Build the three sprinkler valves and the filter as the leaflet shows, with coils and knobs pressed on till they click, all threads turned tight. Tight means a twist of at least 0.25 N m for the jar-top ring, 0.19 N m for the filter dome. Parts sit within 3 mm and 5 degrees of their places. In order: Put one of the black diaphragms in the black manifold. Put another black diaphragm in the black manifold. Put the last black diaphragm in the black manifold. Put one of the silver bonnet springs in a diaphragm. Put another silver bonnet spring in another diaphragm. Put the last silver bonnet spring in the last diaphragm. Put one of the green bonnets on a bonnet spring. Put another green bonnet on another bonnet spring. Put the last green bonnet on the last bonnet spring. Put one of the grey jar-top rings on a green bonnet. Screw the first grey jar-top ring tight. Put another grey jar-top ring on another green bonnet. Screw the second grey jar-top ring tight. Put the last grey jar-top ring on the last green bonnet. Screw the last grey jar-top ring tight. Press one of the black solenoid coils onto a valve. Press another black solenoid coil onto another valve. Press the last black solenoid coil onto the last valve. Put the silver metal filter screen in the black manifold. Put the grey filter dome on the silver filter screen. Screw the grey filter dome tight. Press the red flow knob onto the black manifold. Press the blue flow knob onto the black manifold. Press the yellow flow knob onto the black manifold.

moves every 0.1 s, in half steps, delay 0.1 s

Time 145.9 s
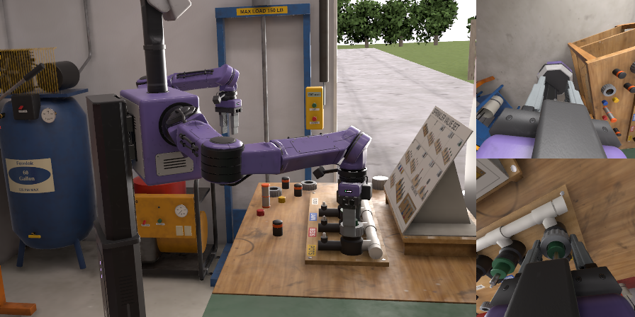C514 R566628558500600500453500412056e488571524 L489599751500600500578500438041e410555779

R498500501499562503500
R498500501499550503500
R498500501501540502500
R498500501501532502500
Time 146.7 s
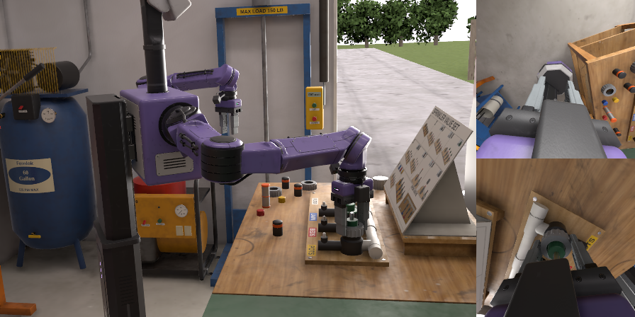C514 R566628557500600500411500454056e488571524 L489599751500600500578500438041e410555779

R498498501499522503500
R500500500500494500500
hold
R500500500
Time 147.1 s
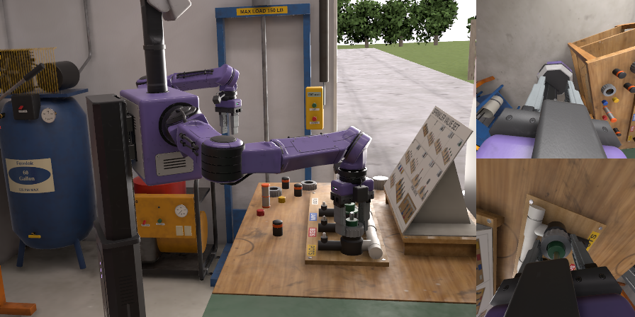C514 R566628558500600500407500463056e488570524 L489599751500600500578500438041e410555779

hold
hold
R500500500500498500512
hold
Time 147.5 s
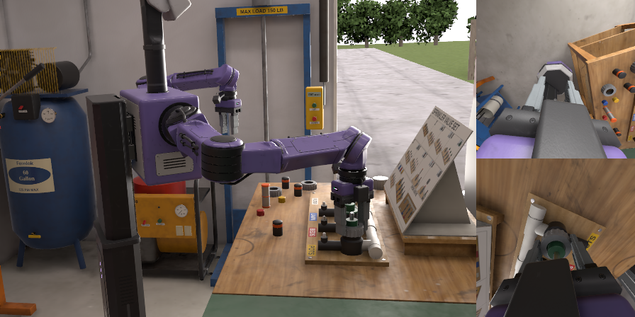C514 R566628558500600500409500459056e488570524 L489599751500600500578500438041e410555779

hold
hold
R500490500
R500472500
R498448501500498500500
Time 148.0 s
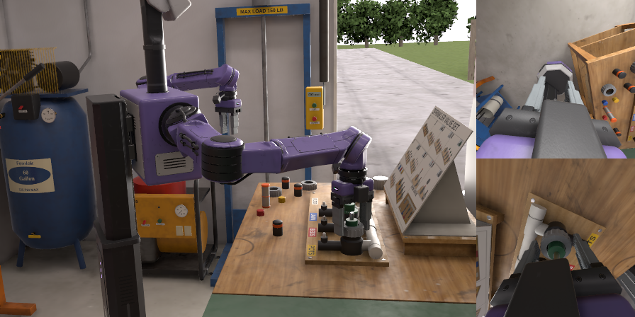C514 R566628558500600500409500458068e488570524 L489599751500600500578500438041e410555779

R499426503
R494418519500492500500
R486430551500484500500
R477454586500474500513
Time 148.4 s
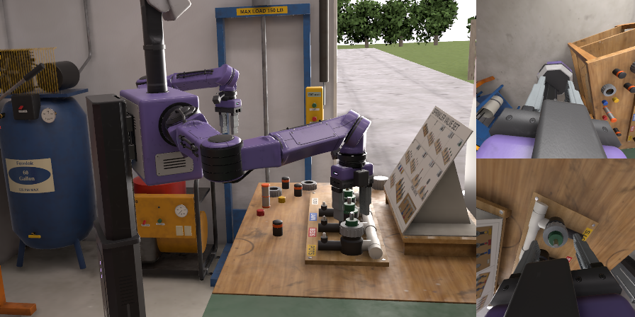C514 R565617558500600500410500457068e489570524 L488599751500600500578500438041e410555779

R468478610500468500500
R464496622500466500500
R461508627501466502500
R461516627501464502500
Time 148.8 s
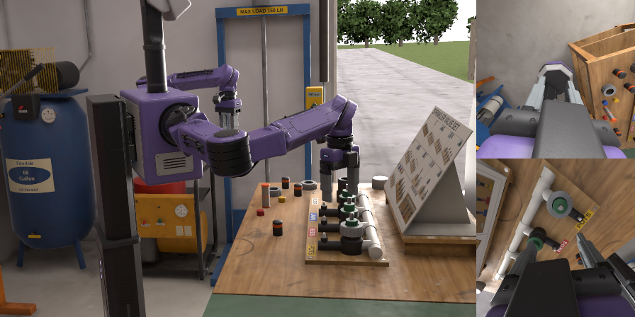C514 R560611576501600500419501441081e493567526 L488599751500600500578500438041e410555779

R461520627501464502500
R461524627502464499500
R461524627502464499500
R461528627502464499500
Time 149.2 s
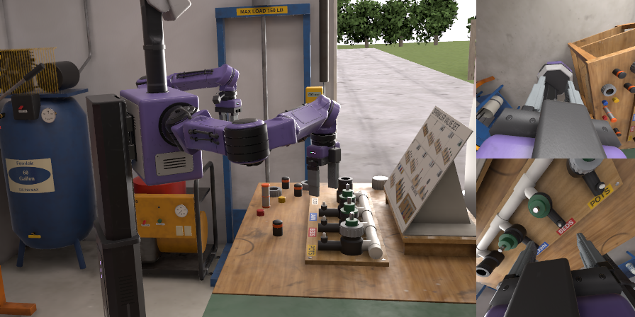C514 R554614598500600499434500425081e503562531 L489599751500600500578500438041e410555779

R463528627503464501500e577470569
R463530627503464501500e579478581
R463530627503464501500
R463532627502464499500
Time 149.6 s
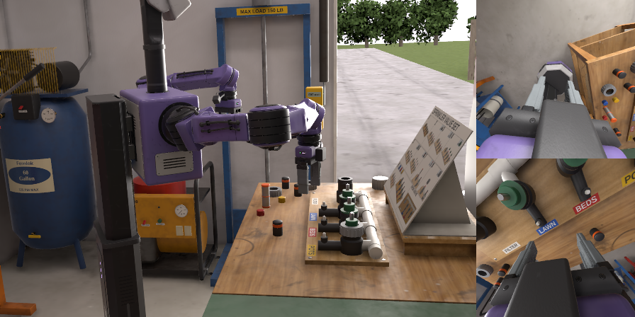C514 R547619621500600499452500412081e517556543 L489599751500600500578500438041e410554779

R463532627502464499500
R463532627502464499500e561496615
R463532625503464501500e552508613
R463532625503464501500e543514620
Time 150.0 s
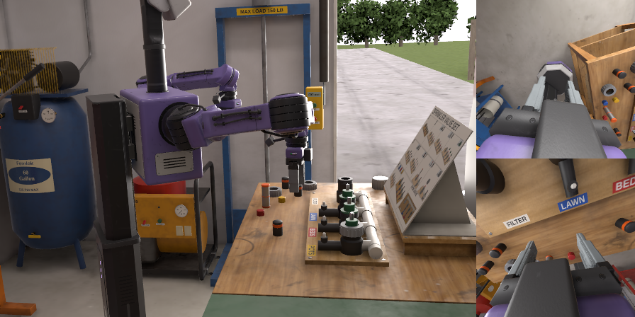C514 R540624643500600499472499404081e529553562 L488599751500600500578500438041e410554779

R463532627502464499500e535516626
R463532627502464499500e525520629
R463532627502464499500e515524624
R466530622504466499500e505526619
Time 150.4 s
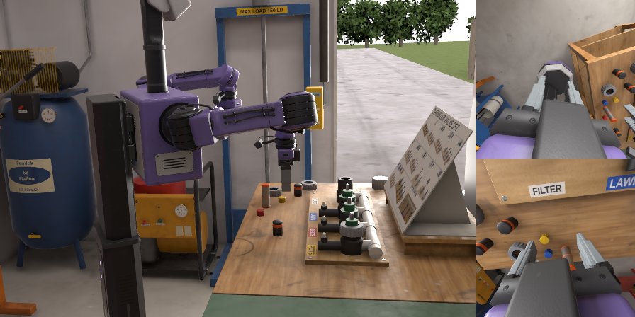C514 R534630665500600499494499400081e536555584 L489599751500600500578501438041e410555779

R468526610504470499500e497530609
R473522594502474499500e493530589
R479516573502480499500e491524571
R487510549502486499500e492516545
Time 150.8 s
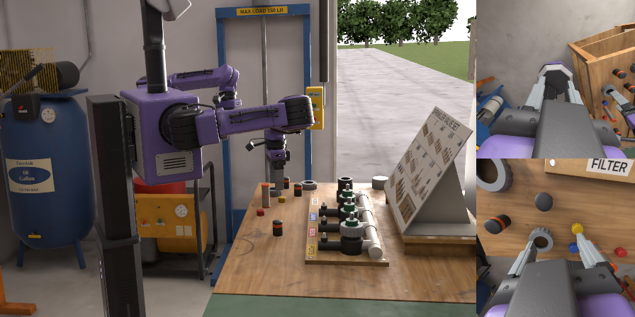C514 R528635685500600499514499401081e536560604 L489599752500600500578500438041e410555779

R494506525e495508523
Re498502507
hold
hold
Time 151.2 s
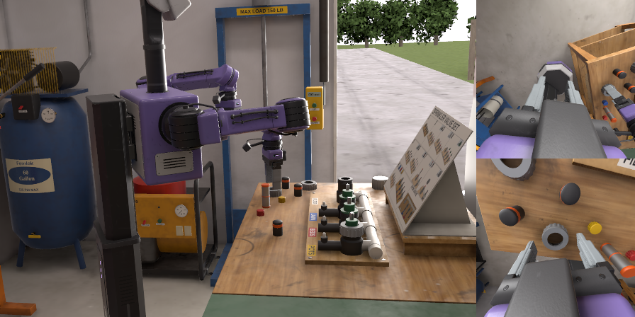C514 R526636692500600500520500402081e535562610 L488599752500600500578500438041e410555779

hold
R501512502
R501522502
R500532500
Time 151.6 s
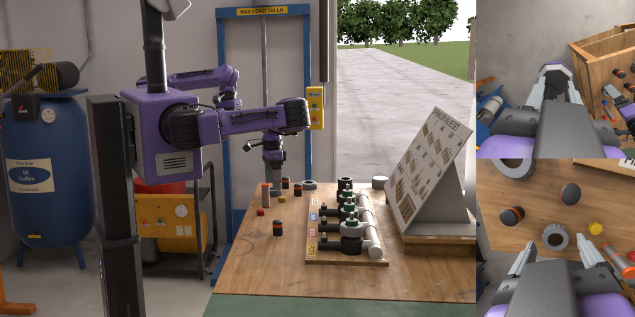C514 R526637692500600500520500402081e535562610 L488599751500600500578500438041e410555779

R500532500
R500526500
R500518500
R500510500
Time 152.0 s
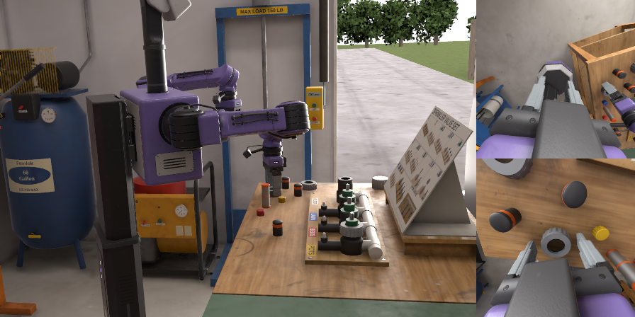C514 R526642692500600500520500402081e535564611 L489599751500600500578500438041e410555779

hold
hold
R500500500500500500460
R500500500501500502460
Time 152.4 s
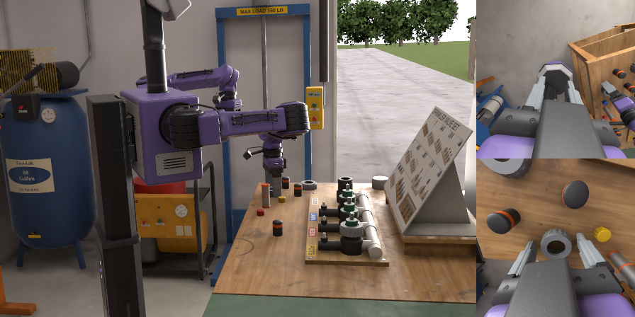C514 R526643692500600500520500402081e535565612 L489599751500600500578500438041e410555779

R500500500500500500460
R500500500500500500490
R499500498500500500490
R499500498500500500490
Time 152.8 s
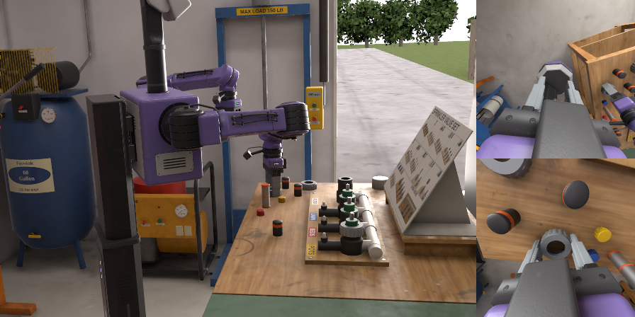C514 R526643692500600500520500402057e535565612 L489599751500600500578500438041e410555779

hold
R500500500
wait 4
R501484497e502498493
R503468490e504492486
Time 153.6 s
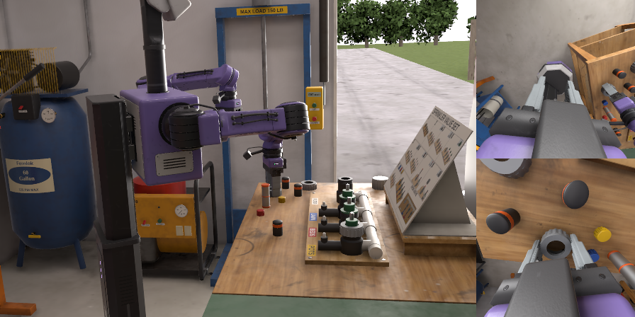C514 R526643692500600500520500402057e535565612 L488599751500600500578500438041e410555779

R514454468500498500500
R524450441500494500500
R538450415500492500500e511470409
R543450398501490502500e507472390
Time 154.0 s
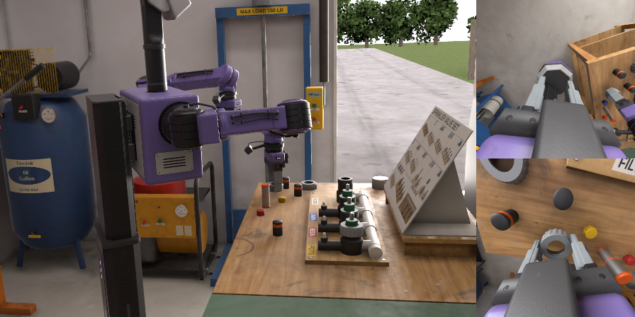C514 R528637687500600500521500402057e536562605 L488599752500600500578500438041e410554779

R548452388500490500500e500480382
R550452386498490501500e491482382
R549454384498490501500e483486388
R549456384498488501500e475488390
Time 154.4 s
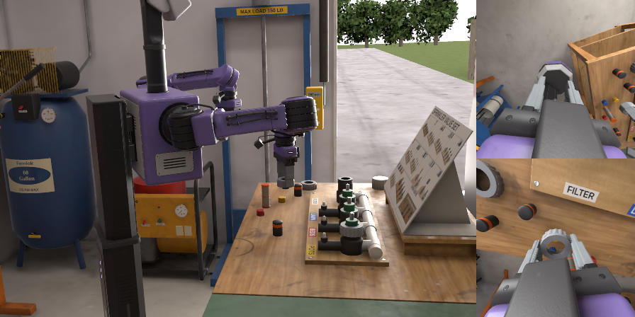C514 R536628668500600501527501404057e536558585 L489599751500600500578500438041e410555779

R549460384498488501500e468496388
R551462383498490501500
R551464383498490501500
R551464383498490501500
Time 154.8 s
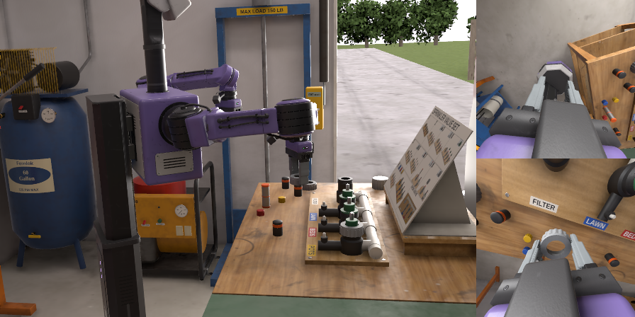C514 R545620648500600501534501406057e531557565 L489599751500600500578500438041e410554779

R550466381498488501500e447506413
R552470381498490501500e445512420
R552472381498490501500e446516430
R552474381498490501500e447512438
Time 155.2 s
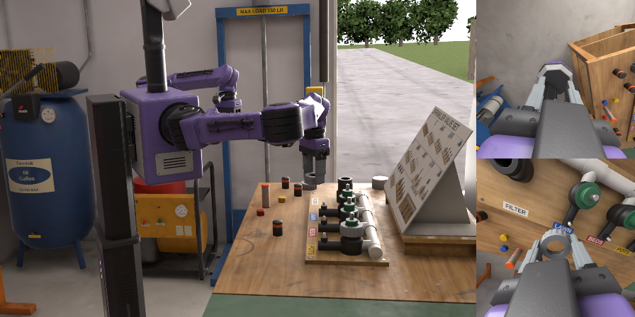C514 R554614627500600501540501408057e522557549 L488599751500600500578500438041e410555779

R551476379498488501500e450516445
R553482378497488499500
R551492379497490499500
R550506386498490501500
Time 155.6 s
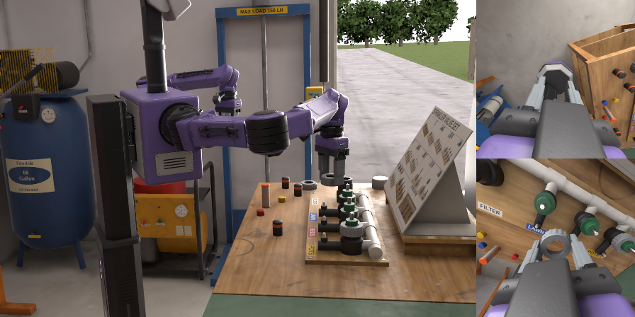C514 R563610606500600501546501411057e513560539 L489599751500600500578500438041e410555779

R538528413
R524548445500494500500
R511552475
R503544490
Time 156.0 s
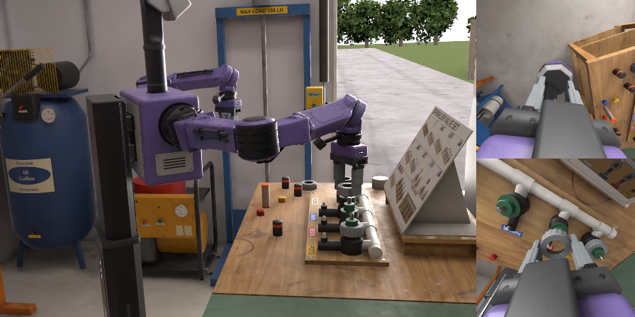C514 R570614590499600501550501413057e507562534 L489599751500600500578500438041e410555779

R501526497499500498500
hold
hold
hold
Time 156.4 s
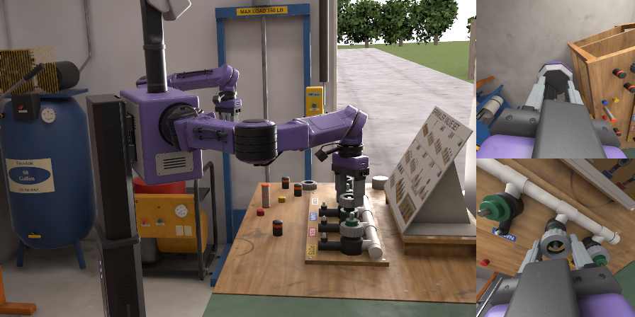C514 R571620588500600501551500414057e507563534 L489599751500600500578500438041e410555779

hold
R498502501
R499506503
R498510501
R500512500
